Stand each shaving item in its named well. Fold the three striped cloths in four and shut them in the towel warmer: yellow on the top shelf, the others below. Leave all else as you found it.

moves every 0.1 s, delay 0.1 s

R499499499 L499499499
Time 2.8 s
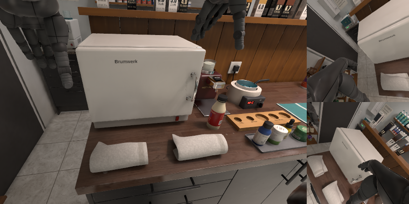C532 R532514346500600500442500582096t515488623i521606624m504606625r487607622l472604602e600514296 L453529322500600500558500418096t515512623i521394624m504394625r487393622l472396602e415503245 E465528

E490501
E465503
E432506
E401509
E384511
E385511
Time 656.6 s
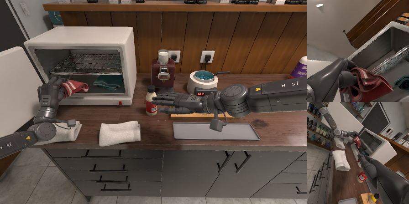C539 R515603350470594518419465547030t556604574i527644597m504653602r483644598l460623585e604527292 L397592391498518598500598482005t515455625i524435626m507435626r490457556l478458551e370577274 E500539

L500499505e502497505
L500499505
L500500504
L501500504
L500499505
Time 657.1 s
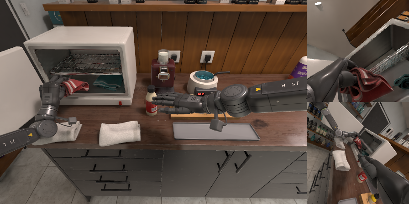C539 R515603350470594518419465547030t556604574i527644597m504653602r483644598l460623585e604527292 L397593394498519598500598481005t515455625i524435626m507435626r490457556l478458551e371576276 E500539

L500499505
L500499505500501500500
L500500505
L500499505
L500499505
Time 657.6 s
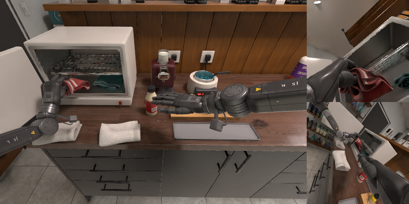C540 R515603349470594518419465547030t556604574i527644597m504653602r483644598l460623585e604527292 L396593397499519598500598481005t515455625i524435626m507435626r490457556l478458551e372577278 E500539

L500499504499500500500
L500500504
L500499505
L500499505
L500499505
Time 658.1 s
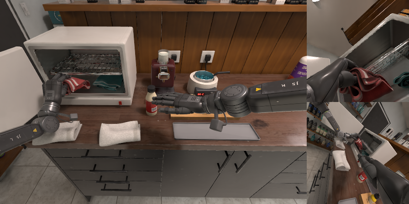C539 R515603349470594518419465547030t556604574i527644597m504653602r483644598l460623585e604527292 L396594400499520598500598480005t515455625i524435626m507435626r490457556l478458551e374578280 E500539

L500500504
L501499504
L500499504
L500499503
hold
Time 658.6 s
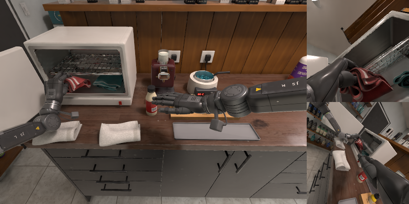C540 R515603349470594518419465547030t556604574i527644597m504653602r483644598l460623585e604527292 L395594403499520598500598480005t515455625i524435626m507435626r490457556l478458551e376578283 E500539

hold
hold
hold
hold
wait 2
L501499499499500500500
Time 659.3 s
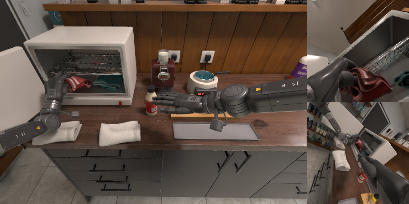C540 R515603349470594518419465547030t556604574i527644597m504653602r483644598l460623585e604527292 L395594404499520598500598480005t515455625i524435626m507435626r490457556l478458551e376578283 E500539

L500500499
L499502499498501500500
L499503499
L499504500498500500500
L500504500497500500500
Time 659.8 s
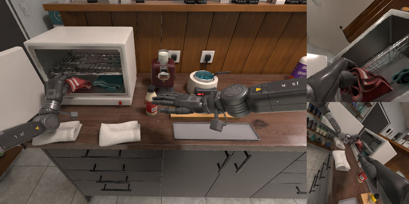C540 R515603349470594518419465547030t556604574i527644597m504653602r483644598l460623585e604527292 L395596404500523597500597477005t515455625i524435626m507435626r490457556l478458551e376578283 E500539

L500504499497500500500
L500503498497500500500
L501504497497500500500
L501504497497500501500
L501504496497500501500
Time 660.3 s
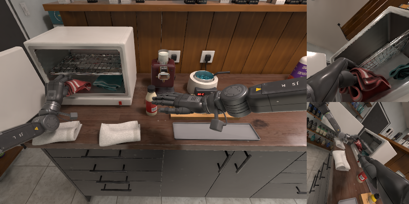C540 R515603349470594518419465547030t556604574i527644597m504653602r483644598l460623585e604527292 L394599403500528596500596472005t515456625i524436626m507435626r490457556l478458551e375578282 E500539

L501503496497500500500
L502503496497500500500
L501503496497500500500
L501503496497500500500
L501503495
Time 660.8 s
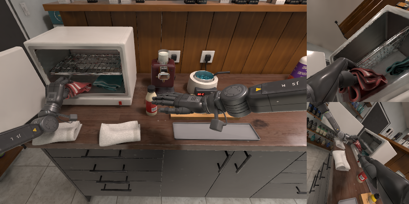C540 R515603349470594518419465547030t556604574i527644597m504653602r483644598l460623585e604527292 L395602402499533594500594467005t515456625i524436626m506435626r490457556l478458551e374578281 E500539

L502502495498500500500
L501502495497500500500
L502502495
L502502494498500500500
L501502494498500500500
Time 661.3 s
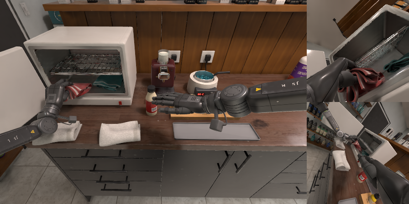C539 R515603349470594518419465547030t556604574i527644597m504653602r483644598l460623585e604527292 L395604400500537593500593463005t515456625i524436626m506435626r490457556l478458551e373577279 E500539

L501501495497500500500
L502502495
L502502495498500500500e498495498
L501502494498500501500
L501501494498500501500
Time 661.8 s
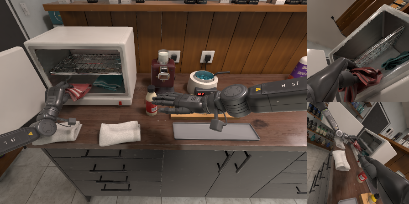C539 R515603349470594518419465547030t556604574i527644597m504653602r483644598l460623585e604527292 L395606397500540591500591460005t515456625i524436626m506435626r490457556l478458551e372577277 E500539

L501503494498500500500
L501502496498500500500
L502500497
hold
hold
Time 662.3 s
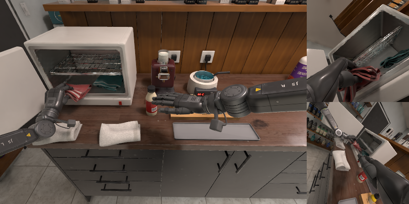C539 R515603350470594518419465547030t556604574i527644597m504653602r483644598l460623585e604527292 L396607396499543590500590457005t515456625i524436626m506436626r490457556l478458551e371576276 E500539

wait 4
L500499501
L500499503
L500498505
L501498505
L500498505
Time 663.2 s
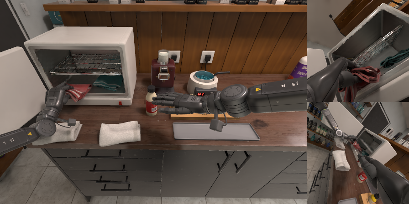C539 R515603350470594518419465547030t556604574i527644597m504653602r483644598l460623585e604527292 L395607397499543590500590457005t515456625i524436626m506436626r490457556l478458551e371576277 E500539

L500499505
L500498505
L501499505
L501498505
L500499505
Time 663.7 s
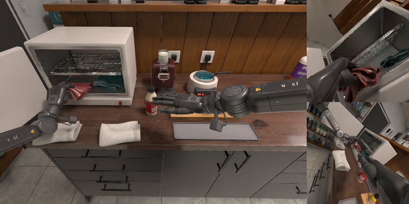C539 R515603350470594518419465547030t556604574i527644597m504653602r483644598l460623585e604527292 L395607400500543590500590457005t515456625i524436626m506436626r490457556l478458551e373577279 E500539

L499498505
L500499505
L501498505
L501499505
L500498505
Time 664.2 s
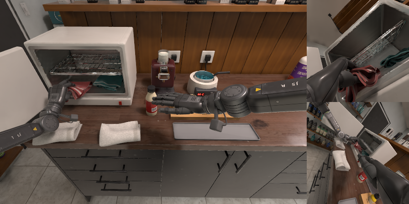C539 R515603350470594518419465547030t556604574i527644597m504653602r483644598l460623585e604527292 L395607404500543590500590457005t515456625i524436626m506436626r490457556l478458551e374577281 E500539

L500499505
L500498505500500499500
L500499505
L500498505501500500500
L501499505
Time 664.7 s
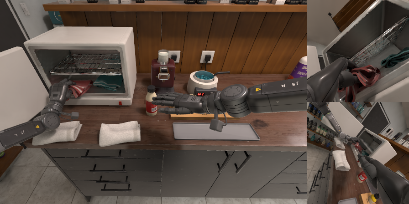C539 R515603349470594518419465547030t556604574i527644597m504653602r483644598l460623585e604527292 L394608407500543590501590457005t515456625i524436626m506436626r490457556l478458551e376578284 E500539

L501499505501500500500
L500499505
L500499505501500500500
L500498505
L501499505501500500500
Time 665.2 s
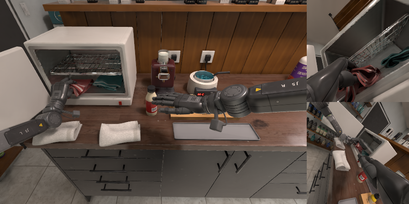C539 R515603349470594518419465547030t556604574i527644597m504653602r483644598l460623585e604527292 L394608410500541591501591459005t515456625i524436626m506436626r490457556l478458551e379579286 E500539

L500498505
L501499505
L500498505501500500500
L501499505
L500499504
